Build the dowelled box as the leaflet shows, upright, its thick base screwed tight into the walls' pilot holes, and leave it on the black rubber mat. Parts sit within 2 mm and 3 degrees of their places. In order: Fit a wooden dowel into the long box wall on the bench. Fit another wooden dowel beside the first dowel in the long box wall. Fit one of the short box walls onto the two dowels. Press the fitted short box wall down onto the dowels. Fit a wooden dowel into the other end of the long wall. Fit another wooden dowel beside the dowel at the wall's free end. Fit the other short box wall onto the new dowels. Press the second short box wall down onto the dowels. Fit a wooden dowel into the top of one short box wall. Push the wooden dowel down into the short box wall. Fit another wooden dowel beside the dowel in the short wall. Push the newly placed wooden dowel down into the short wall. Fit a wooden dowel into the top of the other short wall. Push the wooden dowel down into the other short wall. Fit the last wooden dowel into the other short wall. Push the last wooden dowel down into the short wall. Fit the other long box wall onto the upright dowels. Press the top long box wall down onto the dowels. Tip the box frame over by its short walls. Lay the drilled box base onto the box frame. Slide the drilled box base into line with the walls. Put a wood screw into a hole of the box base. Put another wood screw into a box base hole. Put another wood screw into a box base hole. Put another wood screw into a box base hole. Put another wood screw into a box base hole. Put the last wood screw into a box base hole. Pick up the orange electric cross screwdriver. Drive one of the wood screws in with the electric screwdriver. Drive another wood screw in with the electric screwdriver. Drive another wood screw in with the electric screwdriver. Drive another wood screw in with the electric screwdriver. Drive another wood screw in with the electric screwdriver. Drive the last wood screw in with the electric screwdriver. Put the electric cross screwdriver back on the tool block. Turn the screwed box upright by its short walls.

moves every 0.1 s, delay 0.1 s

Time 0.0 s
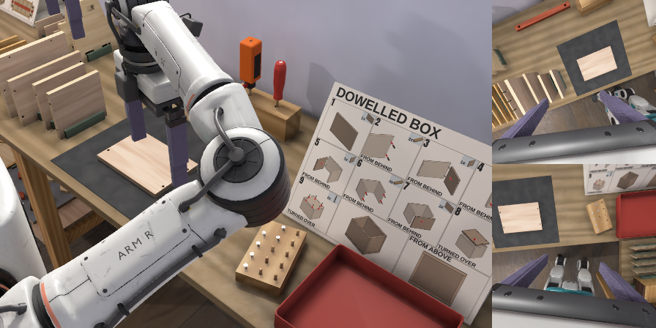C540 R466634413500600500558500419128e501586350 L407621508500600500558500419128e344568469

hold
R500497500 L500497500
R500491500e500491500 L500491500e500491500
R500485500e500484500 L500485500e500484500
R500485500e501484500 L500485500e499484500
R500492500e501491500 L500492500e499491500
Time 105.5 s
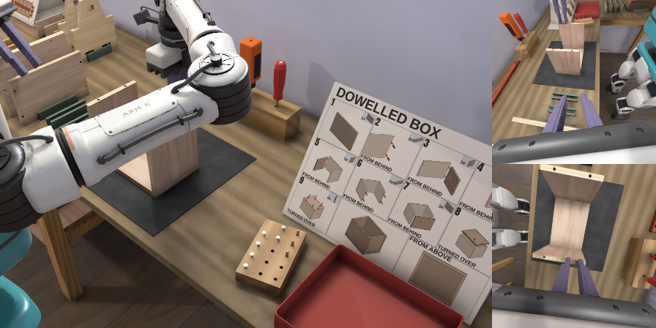C540 R469658480500600500563500578018e492596409 L376656521558577473457500410034e278618494

R493500491
R495509493
R499513498
R499518499
R499522499
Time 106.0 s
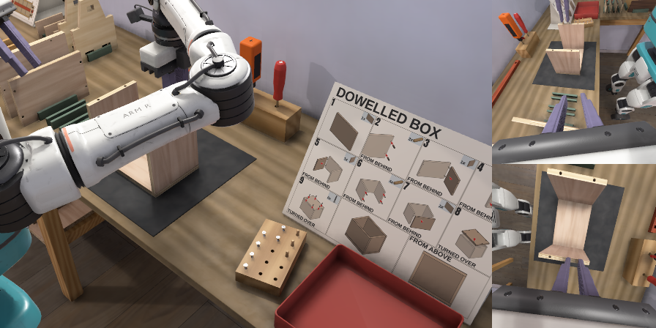C540 R467657477501600501563499578018e493596407 L375656521558577473457500410034e278618494

R500520498
R500517498
hold
hold
R500501498
R502488496e499491499
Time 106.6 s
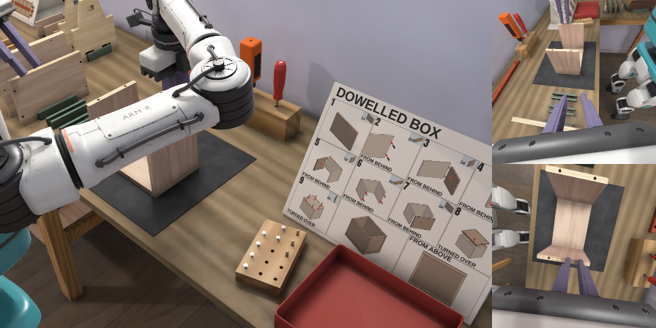C540 R467659477501600502563498578019e494597407 L375656520558577473457500410034e278618494

R513484484
R526489469500500500500
R533502461
R535512460
R534516460e514508455
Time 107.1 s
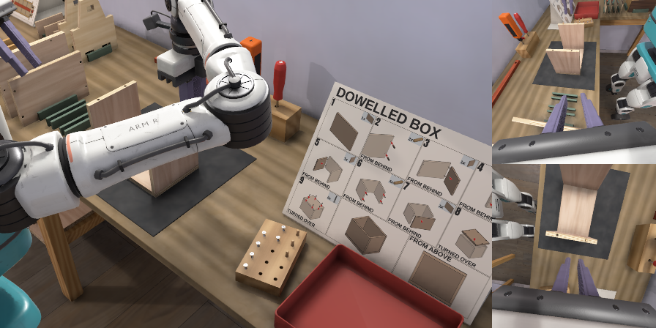C540 R478656464500600500563499578018e499596395 L376656521558577473457500410034e278618494

R534517460e510507455
R534518460
R534519460
R533520461
R533521461
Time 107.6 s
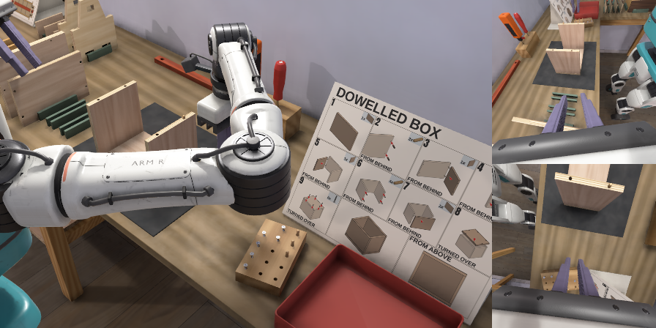C540 R497665442500600500563500578018e504601370 L376656521558577472457500410034e278618494

R533522462
R533522462
R532523462
R531524464
R528522469
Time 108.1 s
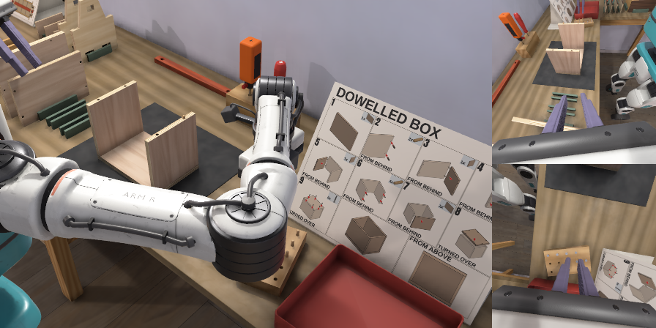C540 R513676423500600500563500578018e502607349 L375656521558577472457500410034e278618494

R522517475
R512510486
R504503496
hold
hold
R500500500
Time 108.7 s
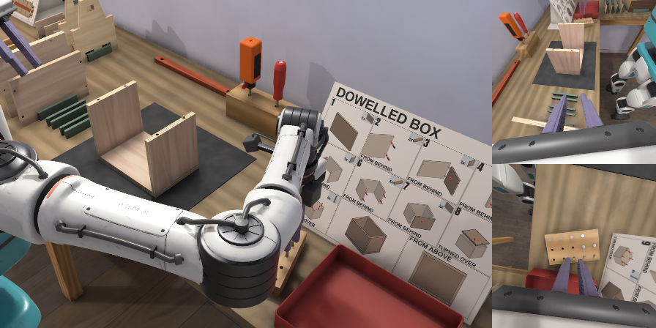C540 R523684413500600500563500578018e500608342 L375656521558577473457500410034e278618494

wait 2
R499509500
R499518501
R500519501
R500515500
R500509500
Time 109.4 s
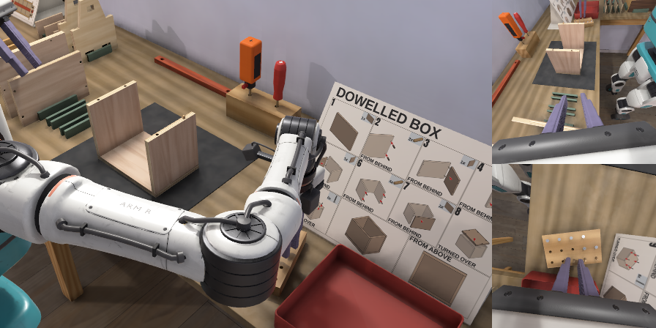C540 R522690413500600500563500578018e500609343 L376656521558577473457500410034e278618494

hold
hold
hold
R500499500500500500482
hold
R500500500
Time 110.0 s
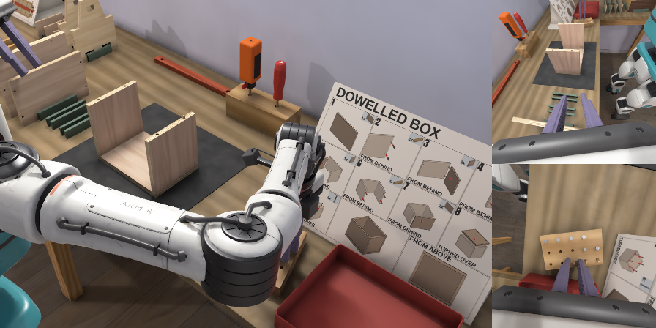C540 R522692413500600500563500578018e500609343 L376656521558577473457500410034e278618494

hold
hold
hold
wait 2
R500489500
R498478501
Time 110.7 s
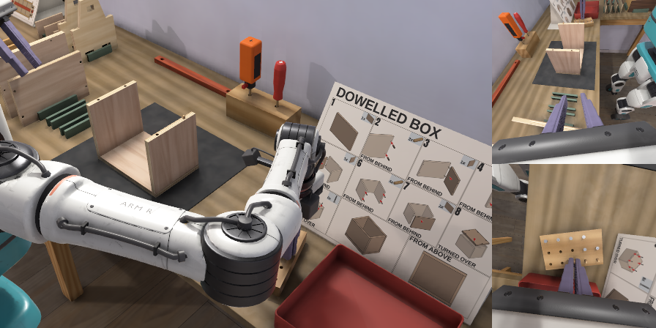C540 R522692413500600500563500578004e500609343 L375656521558577473457500410034e278618494

R490473508e501493503
R481473517500500501500
R472475525
R466479528
R464480530
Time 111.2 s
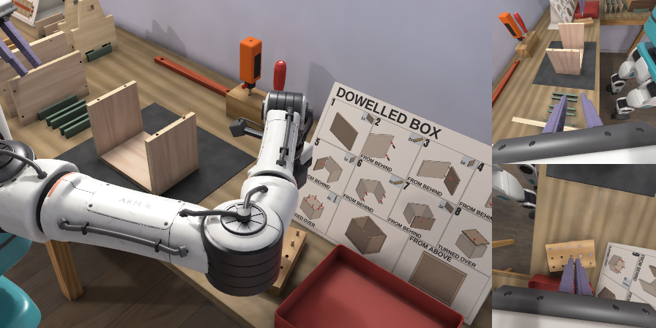C540 R515679419500600500563500578004e501607346 L375656521558577473457500410034e278618494

R464481531
R465481531e506491531
R465480530e504489532
R465479529e503489534
R464480529
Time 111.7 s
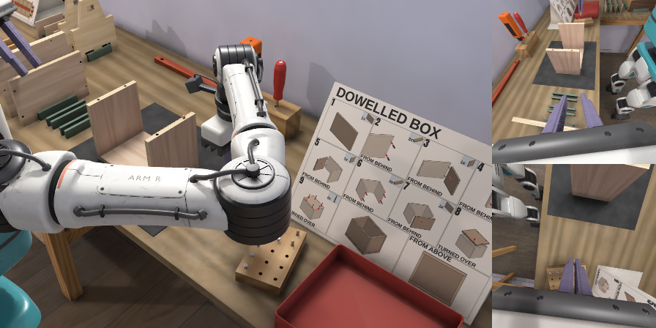C540 R495668436500600500563500578004e504603361 L376656521558577473457500410034e278618494

R464480529
R463481529
R463482529
R463482529e491486540
R461484529e488485540
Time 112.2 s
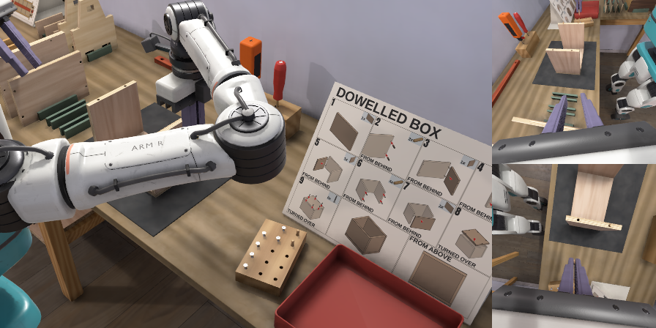C540 R475657451500600500563500578004e503597382 L376656521558577473457500410034e278618494

R462486528
R467490524
R474493518
R485496510
hold
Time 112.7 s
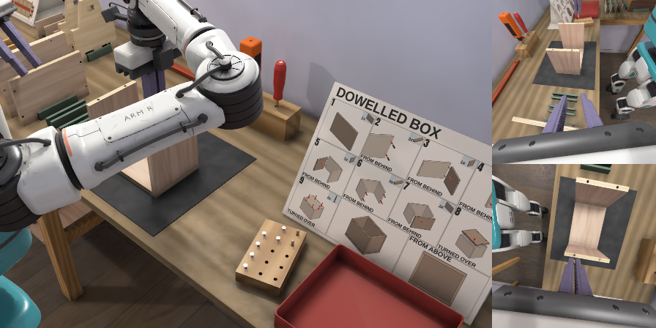C540 R457650465500600499563501578004e495592401 L375656521558577473457500410034e278618494

hold
hold
R500500500
hold
hold
R502509499500500499500
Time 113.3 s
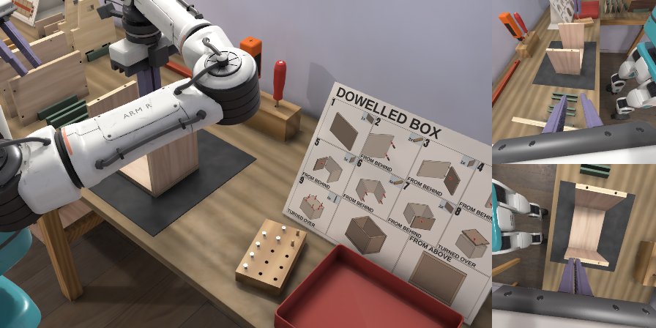C540 R455650466499600500563500578004e495592402 L375656521558577473457500410034e278618494

R503517498
R502519499
R501514500
R500508500
R500503500
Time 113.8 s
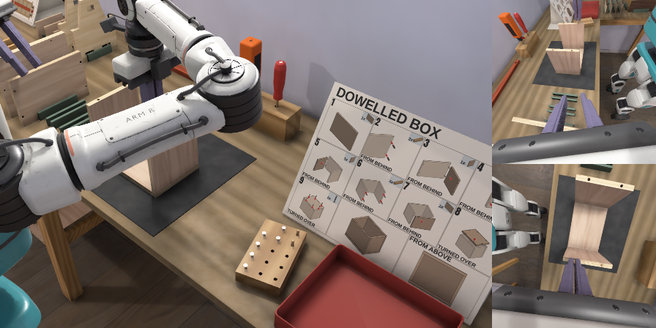C540 R456657465500600500563500578004e496595402 L376656521558577473457500410034e278618494

hold
hold
R500507500
R500511500
R500510500
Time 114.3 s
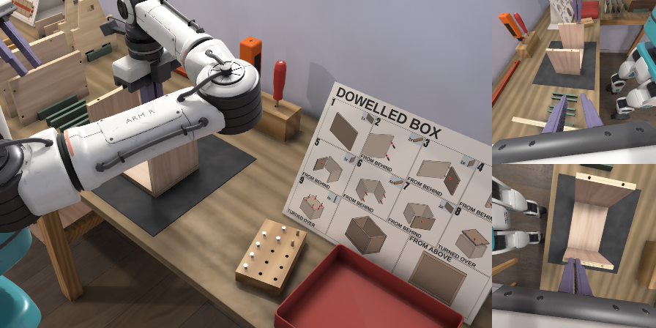C540 R456658465501600500563499578004e496595402 L375656521558577473457500410034e278618494

hold
hold
R500507500499500500514
hold
hold
hold
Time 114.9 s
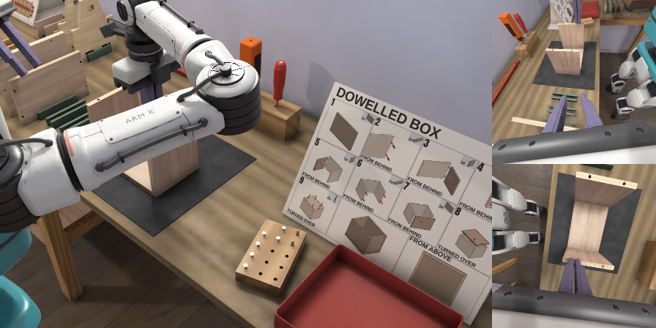C540 R456659465501600500563500578010e496596402 L375656521558577473457500410034e278618494

hold
hold
hold
hold
R501490500e499492499
R502482501e498488500
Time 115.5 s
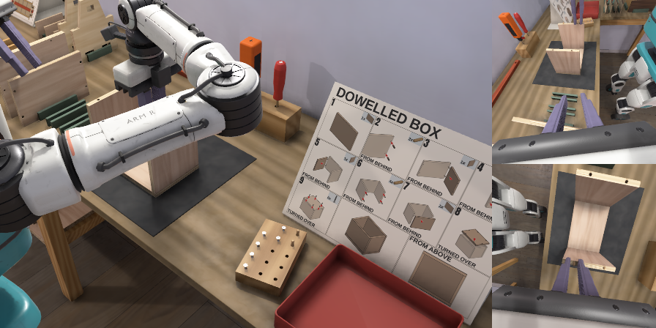C540 R456660465501600499563500578018e496597402 L375656521558577473457500410034e278618494

R504488506
R507500509
R506509507
R502513503
R500517500
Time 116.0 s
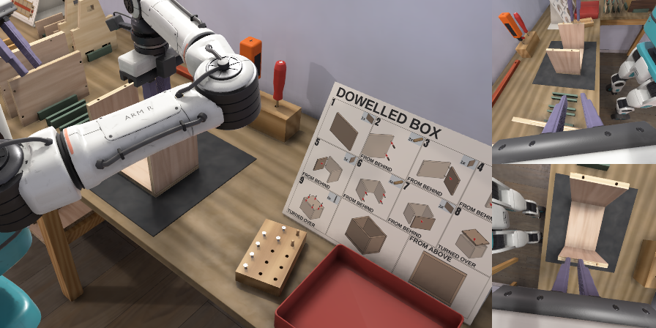C540 R458657468500600499563500578019e495594403 L376656521558577473457500410034e278618494

R500522500
R500519500
hold
hold
R501500500
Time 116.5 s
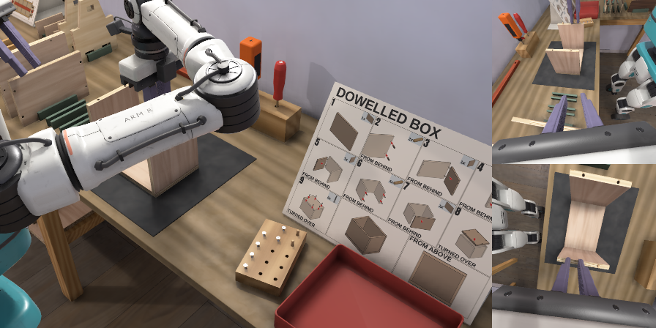C540 R458659468500600500563500578018e495596403 L375656520558577473457500410034e278618494

R503488498
R515484488501501500500
R529489474502502500500e514495464
R539501468
R541510468500501500500
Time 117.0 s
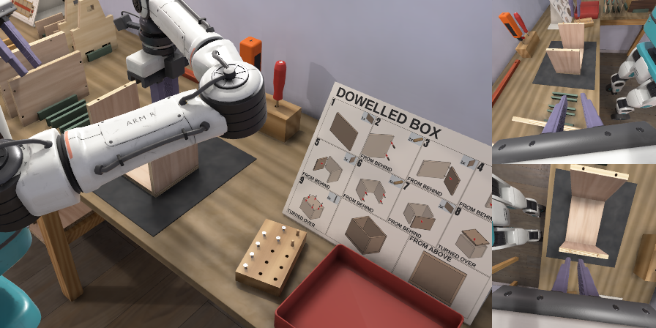C540 R465654463500600500564500577018e498594395 L375656521558577472457500410034e278618494

R541516470
R541518471
R541519471
R541520472e503508463
R541522473
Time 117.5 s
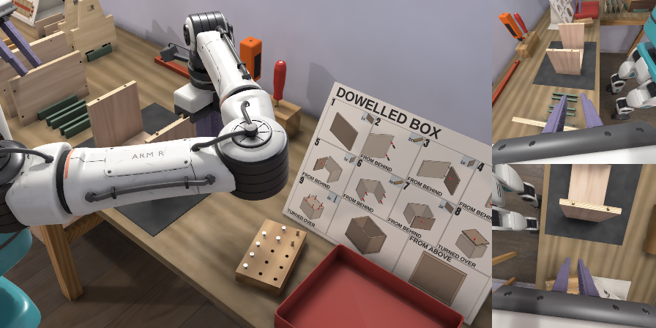C540 R487662446500600501565500576018e504601373 L375656521558577473457500410034e278618494

R541522473
R541523472
R540522472500499499500
R540523472500498499500
R538522473
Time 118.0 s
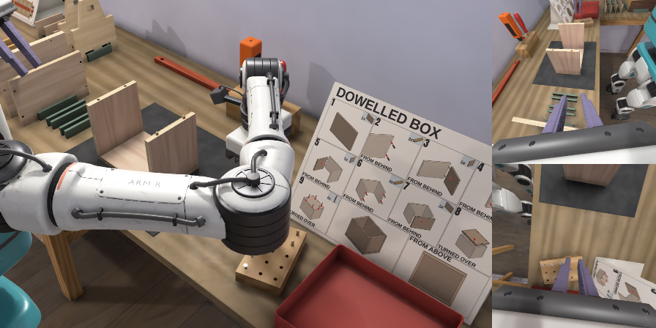C540 R510674431500600500564500577018e503605356 L376656521558577472457500410034e278618494

R533519476
R526515481499499500500
R515509489
R505503497500500499500
R500500500
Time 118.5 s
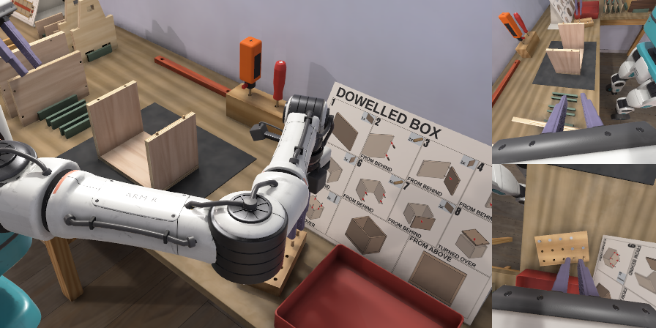C540 R526684420500600500563501578018e502608349 L376656521558577473457500410034e278618494

hold
hold
hold
hold
R499509500
R499518500500500501500
